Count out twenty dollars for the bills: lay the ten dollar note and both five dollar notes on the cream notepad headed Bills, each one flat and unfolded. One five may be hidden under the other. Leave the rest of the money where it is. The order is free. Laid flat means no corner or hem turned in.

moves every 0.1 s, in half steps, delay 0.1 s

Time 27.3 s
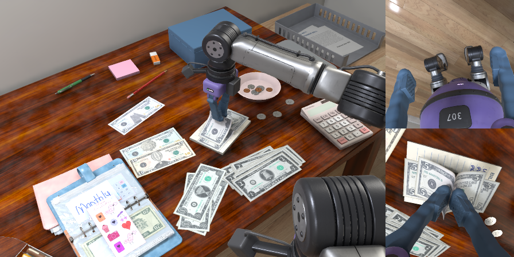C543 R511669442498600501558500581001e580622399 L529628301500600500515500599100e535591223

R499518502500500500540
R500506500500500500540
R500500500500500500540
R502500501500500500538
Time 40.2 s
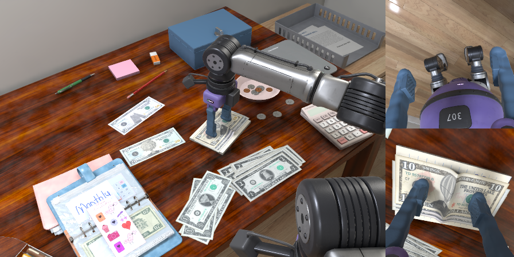C543 R511676442497600502558500582056e579625398 L529627300500600500515500599100e535591223

R500526500498500499500
hold
R504526505
hold
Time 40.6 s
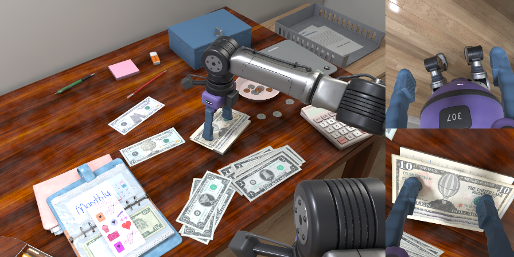C543 R510677442497600502558500582079e579625398 L529628300500600500514500599100e535591223

hold
hold
R506504506
R506482506500500500500
R506452499
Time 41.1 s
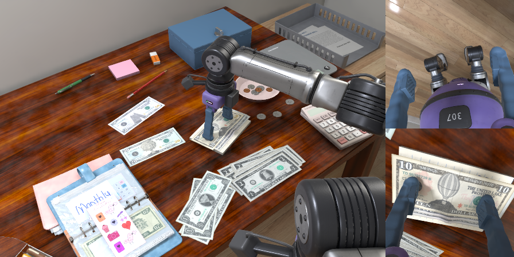C543 R511677442498600502558500582080e579625398 L529628301500600500514500599100e535591223

R511428490500500500520
R525418480e535488531
R535416470498500499500
R545416462497500498500
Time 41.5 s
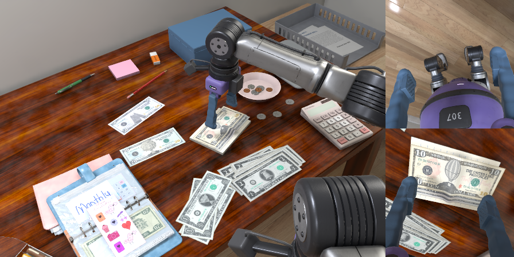C543 R513663440497600502558500582092e585623403 L529628301500600500515500599100e535591223

R547418459496500495500
R538430467e526480519
R526444478e521472516
R515468488e512478510
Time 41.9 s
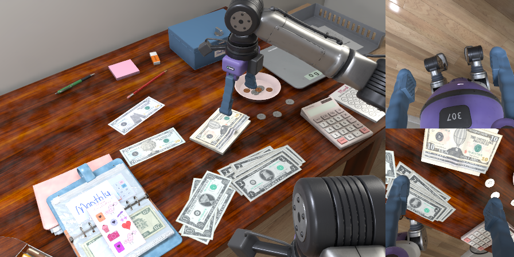C543 R522646432499600501558500582100e593621409 L529628301500600500514500599100e535591223

hold
hold
hold
hold
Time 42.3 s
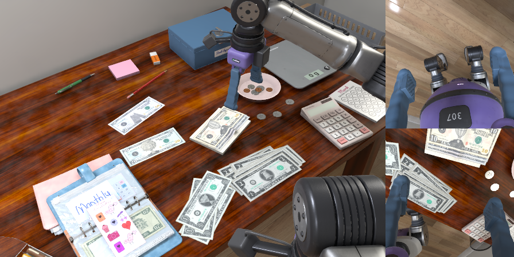C543 R524642431500600501558500582100e595619410 L529628301500600500515500599100e535591223

hold
hold
hold
hold
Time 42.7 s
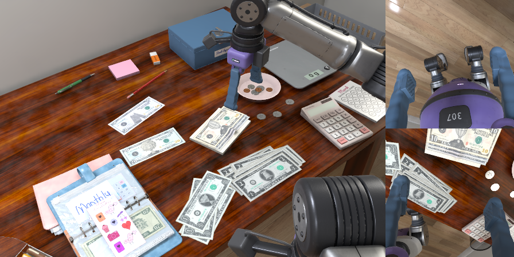C543 R524642431500600500558500582100e595619410 L529628301500600500515500599100e535591223

hold
hold
hold
hold
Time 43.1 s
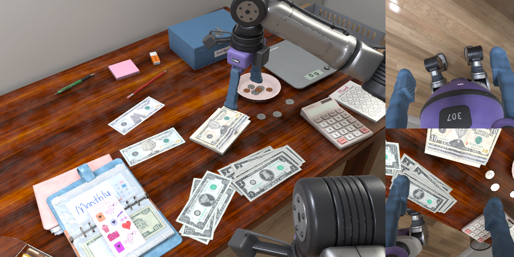C543 R524642431500600500558500582100e595619410 L529628301500600500515500599100e535591223

done
